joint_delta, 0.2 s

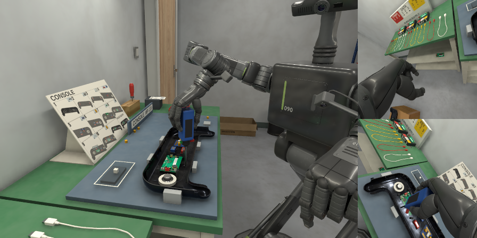R joints 117 39 -102 119 -109 80 -92, 461 -114 182, -1 1 -100, 100 -8 -1, 36, tips 16 20 125, 21 71 126, 4 72 125, -13 72 120, -28 68 109. L joints -20 113 26 127 76 -55 58, 423 311 167, -1 0 -100, -100 0 1, 24, tips 15 -20 125, 15 -74 126, 6 -44 74, -10 -40 66, -21 -39 59. Torso joints 273. Base. Camera 755 470 428, -39 -86 -32, -91 41 1

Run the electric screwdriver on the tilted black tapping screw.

R501504500500501500496485t501540485i500480493m501489497r500491497l500500500 L500500500500500500500501t500500500i500500500m500500500r500500499l500500499 B500500500
